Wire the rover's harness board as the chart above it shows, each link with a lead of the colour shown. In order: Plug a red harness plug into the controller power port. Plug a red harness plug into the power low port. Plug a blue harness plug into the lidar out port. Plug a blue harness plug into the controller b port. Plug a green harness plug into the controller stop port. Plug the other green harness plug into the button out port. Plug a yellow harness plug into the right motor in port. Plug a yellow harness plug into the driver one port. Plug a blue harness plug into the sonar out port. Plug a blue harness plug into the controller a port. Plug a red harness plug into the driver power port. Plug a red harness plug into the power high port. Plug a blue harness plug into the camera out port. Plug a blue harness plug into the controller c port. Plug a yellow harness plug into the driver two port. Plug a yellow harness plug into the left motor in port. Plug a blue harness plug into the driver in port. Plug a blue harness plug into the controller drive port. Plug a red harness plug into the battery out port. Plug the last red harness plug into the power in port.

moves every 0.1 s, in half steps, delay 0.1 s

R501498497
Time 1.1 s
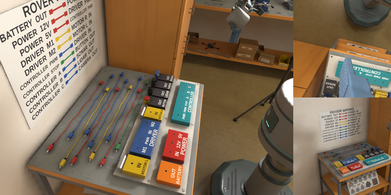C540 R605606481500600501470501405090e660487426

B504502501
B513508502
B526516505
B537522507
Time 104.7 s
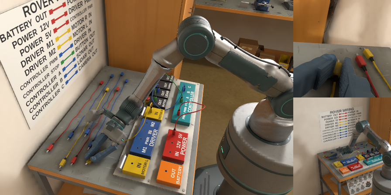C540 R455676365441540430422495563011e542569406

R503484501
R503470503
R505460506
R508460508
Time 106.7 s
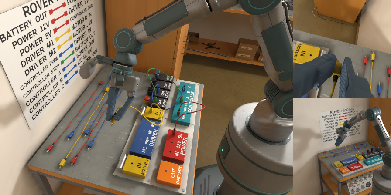C540 R482630374484590458404496528011e578530398

R582536498564488480500
R571556501565488484500
R553576505566486486500
R536588506564484491500
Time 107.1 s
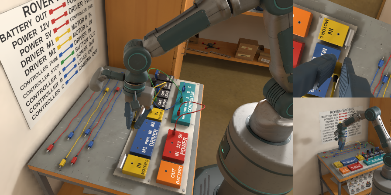C540 R497641374497600502402496518011e579529387

R521594508559484495500
R514590507552484499500
R509576505535488500500
R506556504519492498500
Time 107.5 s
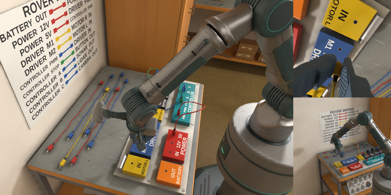C540 R499660375497593537400495506011e570539375

R503528503
R503508501502500499500
R503498501500500500500
hold
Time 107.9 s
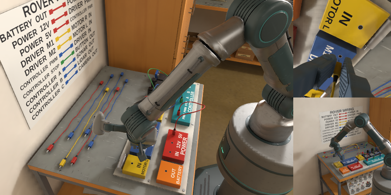C540 R500664375498591540400495505011e567541373

hold
hold
hold
R501502502
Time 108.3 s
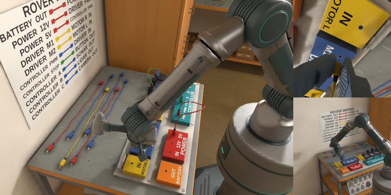C540 R500664375498592540400495504011e567541373

R499506503
R497508503
R499508503
R501508502
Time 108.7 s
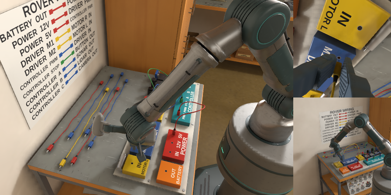C540 R499666376498592540400496504011e566543373

R503508501
R503508501
R502506499492498501500
R501506497480498500500
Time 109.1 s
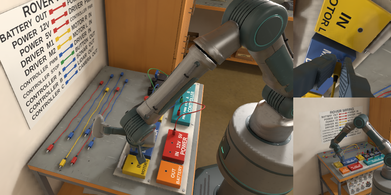C540 R499668376498592540400496504011e565543372

R502506495470498500500
R502508495466500502500
R500508496473500503500
R501512497
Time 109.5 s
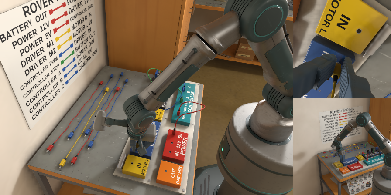C540 R499669375497598522400496504012e567540378

R501514497
R501518497
hold
hold
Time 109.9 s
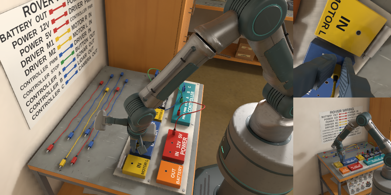C540 R499670375496598520400495504011e566540379

R502504499
R502500499497500499510
R502500499498500501509
hold
R503498501498500501500
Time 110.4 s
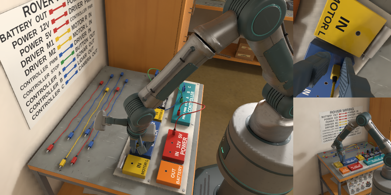C540 R499670375496598519400495504021e566540379

R503494501
R498488496
R496476491498500501506
R497458484497498503500
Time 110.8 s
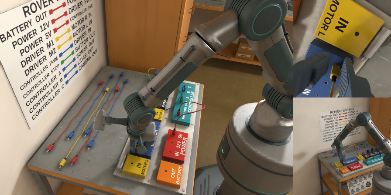C540 R498668374496598518400496504021e567539379

R498440477492498506500
R499414468484496507500
R497392460476496506500
R494378457469494505500
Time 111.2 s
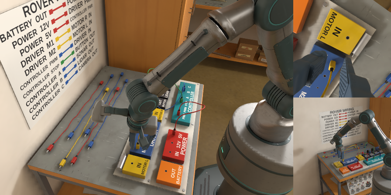C540 R498654368492599510400492502027e574534381

R487380460463494506500
R462390480459496507500
R436406500455500507500
R415450529453504503500
